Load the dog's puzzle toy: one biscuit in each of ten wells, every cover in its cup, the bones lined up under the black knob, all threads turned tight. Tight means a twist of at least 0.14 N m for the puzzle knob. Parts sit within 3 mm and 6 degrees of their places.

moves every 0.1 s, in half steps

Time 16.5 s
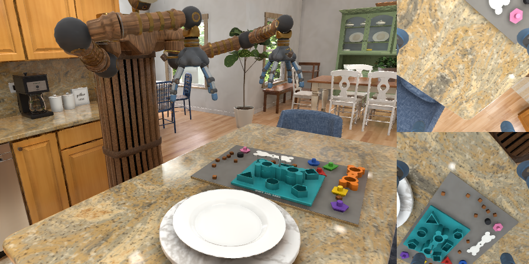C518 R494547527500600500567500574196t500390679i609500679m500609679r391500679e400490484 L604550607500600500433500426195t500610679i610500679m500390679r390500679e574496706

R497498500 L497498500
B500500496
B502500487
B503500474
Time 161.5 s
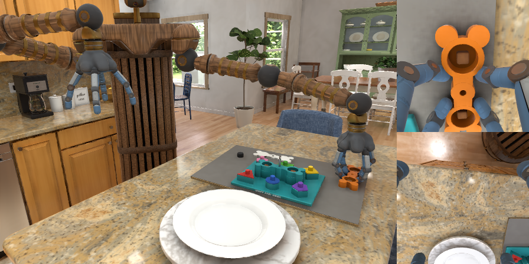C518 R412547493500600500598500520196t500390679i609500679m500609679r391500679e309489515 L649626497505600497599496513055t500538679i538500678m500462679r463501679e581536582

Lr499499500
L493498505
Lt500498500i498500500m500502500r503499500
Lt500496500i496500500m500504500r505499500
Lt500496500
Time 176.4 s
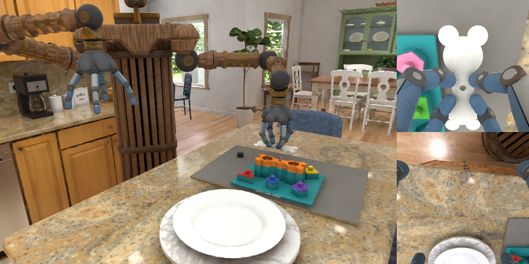C518 R412547493500600500598500520196t500390679i609500679m500609679r391500679e309489515 L584608541500600501481499598032t500525677i526498678m501473677r473501677e594523645

L482446409e506480399
L480450409e501484398
L481454407e495486393
L481458405e491486397
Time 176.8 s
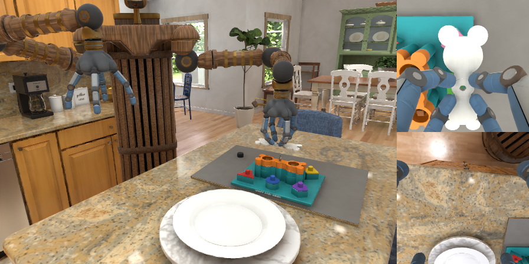C518 R412547493500600500598500520196t500390679i609500679m500609679r391500679e310489515 L580596518500600501481499598032t500525677i526498678m501473677r473501677e594518625

L479464403e485490394
L479472405
L483488415
L486508434
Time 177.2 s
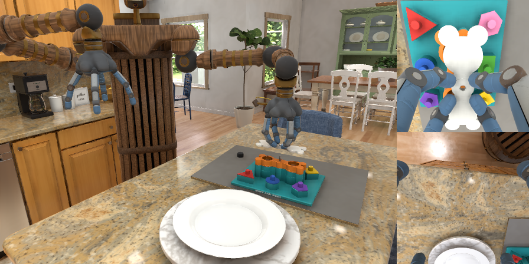C518 R412547493500600500598500520196t500390679i609500679m500609679r391500679e310489515 L576592498499600501481499598032t500525677i526498678m501473677r473501677e591516604

L492522466
L495526493e494516479
L499516504
hold
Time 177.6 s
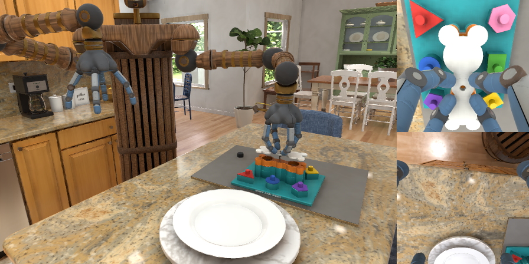C518 R413547494500600500598500520196t500390679i609500679m500609679r391500679e310489515 L576597495500600501481499598032t500525677i526498678m501473677r473501677e589518599

hold
hold
L496504501500498500500
L495510503500496500500
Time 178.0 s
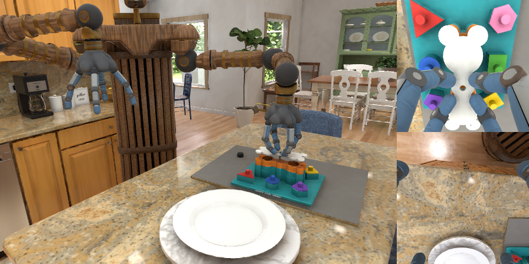C518 R412547493500600500598500520196t500390679i609500679m500609679r391500679e309489515 L576598495500600500480499598032t500525677i526498678m501473677r473501677e589518599

L495512503
L497510504
L498508502
L498508502
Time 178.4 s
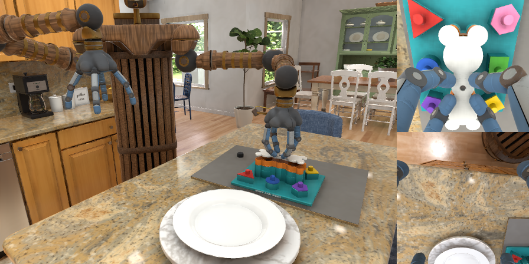C518 R412547494500600500598500520196t500390679i609500679m500609679r391500679e309489515 L576600495500600500479500598032t500525677i526498678m501473677r473501677e589520599

hold
hold
hold
L497506504
L498516502
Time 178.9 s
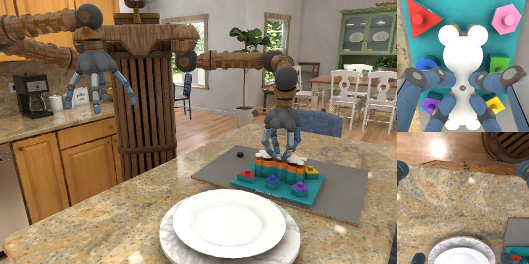C518 R412547493500600500598500520196t500390679i609500679m500609679r391500679e309489515 L576601495500600500479500598032t500525677i526498678m501473677r473501677e589521599

L496516501
L496508501
hold
hold
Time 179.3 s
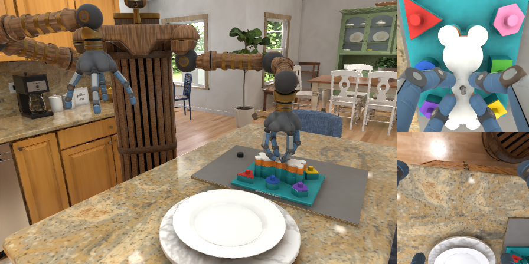C518 R412547493500600500598500520196t500390679i609500679m500609679r391500679e309489515 L576604495500600500480499598032t500525677i526498677m501473677r473501677e589523599

L498500502t500499500i497502499m499503499r503499499
Lt500503501i501502500m499499500r499499500
Lt500507501i506502501m499495501r494498501
Lt500509502i508502502m499493502r493498502
Lt500508501i507501501
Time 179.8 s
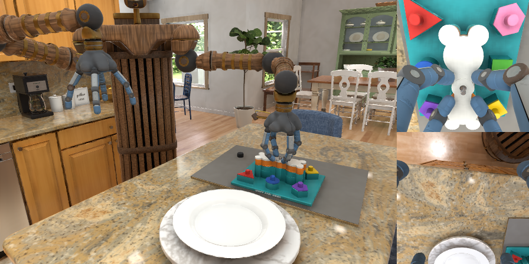C518 R412547493500600500598500520196t500390679i609500679m500609679r391500679e310489515 L576604495500600501479499598044t500532679i531500679m501469679r468500678e589523599

Lr497500501
L497486506t500501500
L497464507t500499500
Re516504491 L487454526500492500500t500499500i499500500m499502500r501500500e502476509
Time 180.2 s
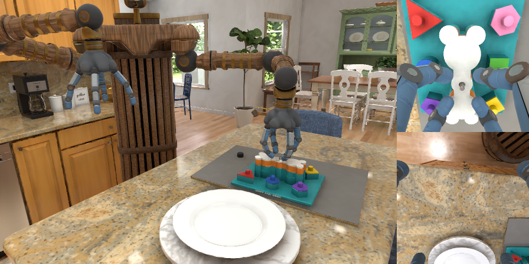C518 R412547493500600500598500520196t500390679i609500679m500609679r391500679e309489515 L575599496500600500479500598048t500534679i534500679m501467679r466500679e589521600

L474458554500476500500t500497499i495500498m499506498r506500498e510478534
L466472575500466500500t500498500i498500500m500502500r502500500e513486551
L464488583500464500500t500498499i498500499m500503499r502500499e512494555
L462502584500462500500t500496499i495500498m500506498r505500498
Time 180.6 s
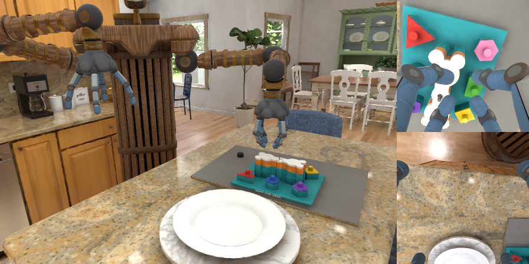C518 R412547494500600500598500520196t500390679i609500679m500609679r391500679e310490515 L569595512501600499455501590041t500532678i531500678m500471678r470500678e592516612

L464506583502462500500t500501500i501500500m500501500r500501500
L462512582502464502500t500498499i497500499m500503498r503500499e507512552
L462514582502464502500t500501501i502500502m500496501r497500502e505512552
L462518582502462502500t500499500i499500500m500501500r501500500e503512551
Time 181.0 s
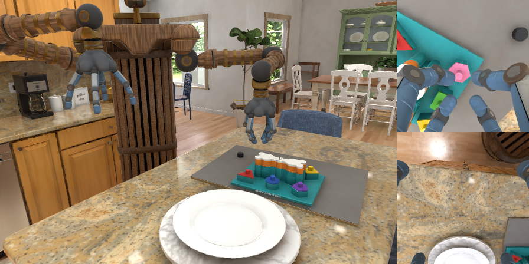C518 R412547493500600500598500520196t500390679i609500679m500609679r391500679e309489515 L561598530500600500432500573039t500531678i530500678m500472677r471500678e594517627

L462520582502462502500t500497499i496500499m500504499r504500498e501516551
L462520582500464500500t500500501i501500501m500497501r498500501e500520555
L462524582500464500500e500520557
L464528583502464502500m500495502r496500502e494520552
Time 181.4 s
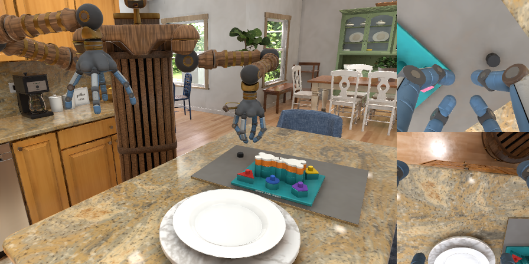C518 R412547494500600500598500520196t500390679i609500679m500609679r391500679e310489515 L553603547500600499414501551040t500530679i530500679m500470678r470500679e594519642

L465532581502464502500e492526551
L469534569502472500500e494526544
L476532551500484500500
L484524530
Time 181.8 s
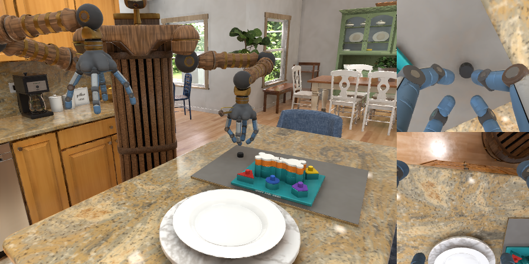C518 R412547494500600500598500520196t500390679i609500679m500609679r391500679e310490515 L548610561500600500406500535042t500531679i530500679m500469679r469500679e592524654

L492510513
L497502504502500500500
hold
hold
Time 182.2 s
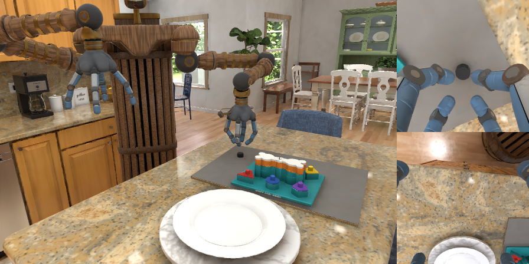C518 R412547493500600500598500520196t500390679i609500679m500609679r391500679e310490515 L548611561500600500406500535042t500531679i530500679m500469679r469500679e592525655

L498528502500486500500
L497556504500474500500
L497564504500482500500
L498556502e498536489
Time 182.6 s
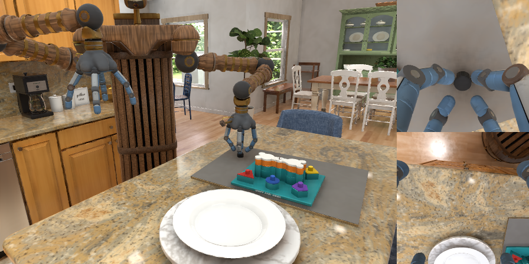C518 R413547493500600500598500520196t500390679i609500679m500609679r391500679e310490515 L548622561499600501403499524042t500531679i530500679m500469679r469500679e592533655

L498538502e500520490
L496518501t500497500i497500500m500503500r503500500
L496506501t500494500i495500500m500505500r505500500
L498502502i495500500m500506500r505500500
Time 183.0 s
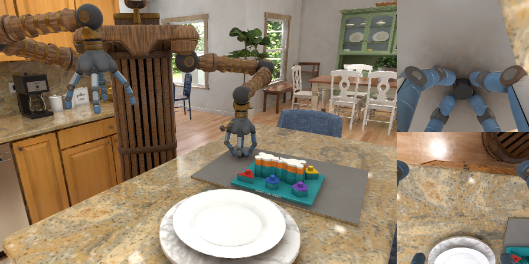C518 R412547493500600500598500520196t500390679i609500679m500609679r391500679e310490515 L548627561500600501403499524035t500527679i527500679m500472679r472500679e591535654

Lt500494500i495500500m500506500r505500500
Lt500494500i495500500m500506500r505500500
Lt500494500i495500500m500506500r505500500
Lt500500499i494500499m500501499r503500499
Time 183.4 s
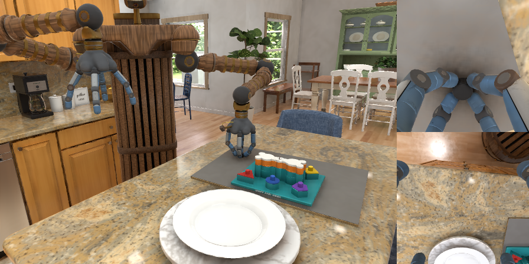C518 R412547494500600500598500520196t500390679i609500679m500609679r391500679e310490515 L548627561500600500403499524026t500522680i523500680m500476680r476500680e591536654

L498496502t500496497i495500497m500507496r505500497
L498480500t500491495i489500494m500514493r512500494
L501458494500498500500t500486493i483500490m500519490r518500490
L509438473500488500500t500486493m500519489r518500490
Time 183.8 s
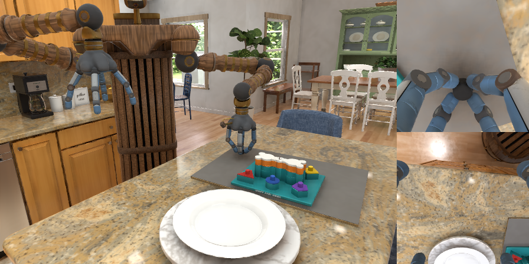C518 R412547494500600500598500520196t500390679i609500679m500609679r391500679e310490515 L548621560500600500402499522024t500521679i522500678m500477679r478500679e592533654

L520428449500476500500i483500491m500519490e511468451
L527430432500468500500
L530436424500466500500r517500491
L531440420500464500500
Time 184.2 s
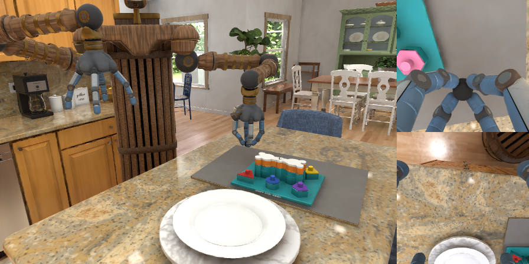C518 R412547493500600500598500520196t500390679i609500679m500609679r391500679e310490515 L554608547499600500400499502024t500521679i522500678m500477679r478500678e594527643

L531444420500464498500e506476426
L531448422498464498500e502476425
L531450422498464498500e499480427
L531454422498464500500e498484424
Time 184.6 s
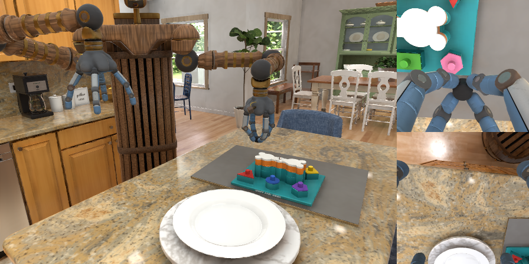C518 R412547493500600500598500520196t500390679i609500679m500609679r391500679e310489515 L562595527499600501404500471024t500521679i522500678m500477679r478500678e594521629

L531456420498464500500e494484426
L531460422498464498500e490486421
L531464422500464498500e488482422
L531468422498464500500
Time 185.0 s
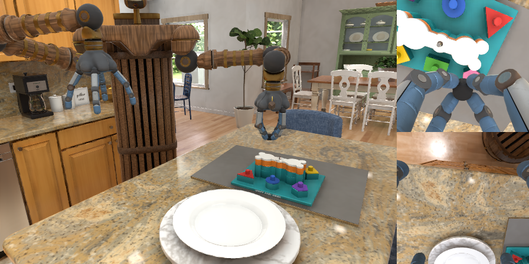C518 R412547493500600500598500520196t500390679i609500679m500609679r391500679e310489515 L569587511499600501414500449024t500521679i522500678m500477679r478500678e593516613

L528476424498464500500
L527492432498472498500
L522510445498482498500e483508438
L512524470498492498500
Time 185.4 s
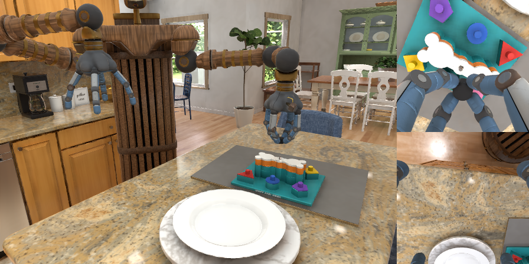C518 R412547493500600500598500520196t500390679i609500679m500609679r391500679e310489515 L576586495499600501428500431024t500521679i522500678m500477679r478500678e590516600

L501528492
L497518504
hold
hold
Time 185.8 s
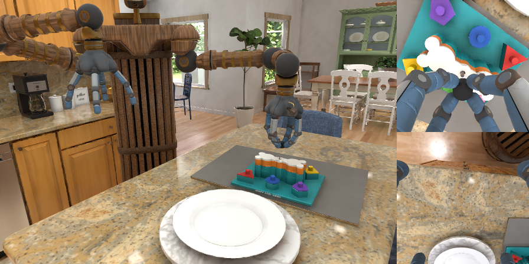C518 R412547494500600500598500520196t500390679i609500679m500609679r391500679e310489515 L576590495499600500428500431024t500521679i522500678m500477679r478500678e589518599

hold
L498518502
L498536502
L497536504
